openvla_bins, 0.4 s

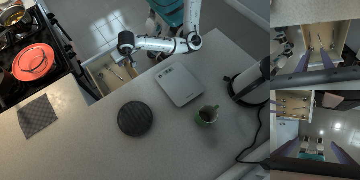R -131 -536 760, 13 38 92, -52 -76 39, 128. L -66 -157 856, -12 14 98, -82 55 -18, 42. Camera 921, -13 -38 -92

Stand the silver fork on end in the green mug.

128 128 128 128 128 128 255 89 140 190 119 137 92 83
